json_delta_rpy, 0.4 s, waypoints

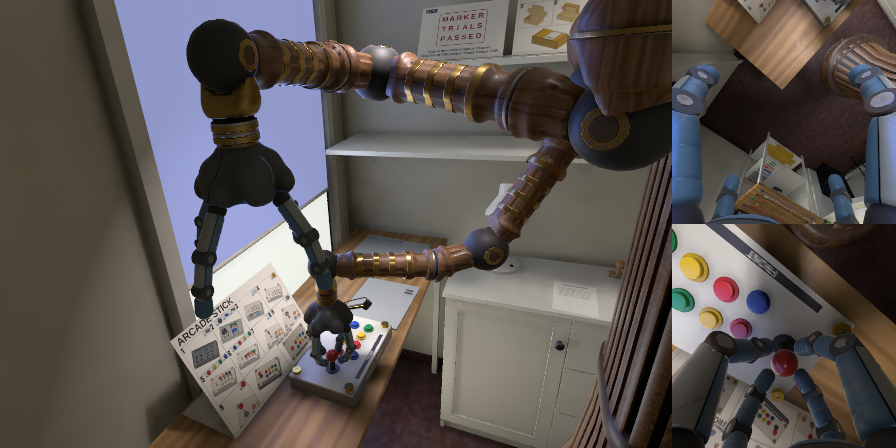R 637 135 957, 0 0 -100, 12 99 0, 42, tips 0 -31 179, 31 0 179, 0 31 179, -31 0 179. L 526 488 1449, 0 0 -100, 0 -100 0, 195, tips 0 110 179, 110 0 179, 0 -110 179, -110 0 179. Base. Camera 173 873 1722, 45 -80 -39, -88 -46 -7

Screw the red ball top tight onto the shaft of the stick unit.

{"right": {"position": {"x": 0.1, "y": 0.0, "z": 0.0}, "rotation": {"roll": -0.1, "pitch": 0.2, "yaw": 45.6}, "grip": 0.20, "thumb": {"thumb_x": 0.0, "thumb_y": 2.5, "thumb_z": 0.0}, "index": {"index_x": -1.9, "index_y": 0.0, "index_z": 0.0}, "middle": {"middle_x": 0.0, "middle_y": -2.9, "middle_z": 0.0}, "ring": {"ring_x": 2.5, "ring_y": 0.0, "ring_z": 0.0}}, "left": {"position": {"x": -0.2, "y": 0.2, "z": 0.0}, "rotation": {"roll": 0.1, "pitch": -0.1, "yaw": 0.0}}, "base": {"forward": 0.1, "left": 0.0, "turn_left": 0.0}}
